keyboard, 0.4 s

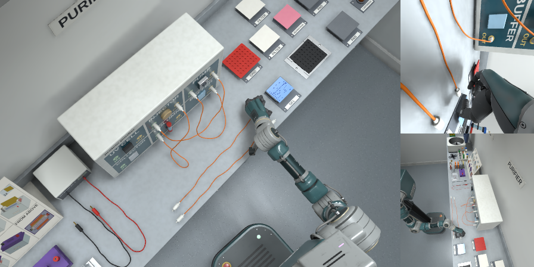R 252 1451 533, 50 64 58, -77 2 64, 14, tips 17 26 106, 18 67 108, 6 43 74, -10 40 66, -21 39 60. Base. Camera 1483, 1 96 28, 100 -1 0

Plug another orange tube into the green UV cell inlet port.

> a1 f27 w1
